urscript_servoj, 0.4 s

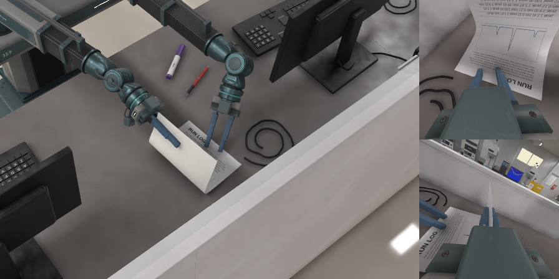R joints -13 59 47 -42 -12 24, 778 -34 129, 98 8 -16, 13 -94 31, 2. L joints 6 109 146 48 -72 -74, 795 84 15, 39 -66 -64, -86 -51 0, 30. Torso joints 498. Camera 1523 -609 1630, -39 36 -84, 63 78 4
servoj([-0.2301, 0.059, 0.047, -0.7278, -0.2153, 0.4194]) # right
rq_move(250) # right
servoj([0.1095, 0.109, 0.146, 0.8344, -1.2485, -1.2894]) # left
rq_move(160) # left
set_torso([0.498])

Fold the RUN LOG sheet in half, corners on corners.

servoj([-0.2970, 0.062, 0.050, -1.0329, -0.2924, 0.4366]) # right
rq_move(255) # right
servoj([0.1085, 0.110, 0.147, 0.8261, -1.2532, -1.2845]) # left
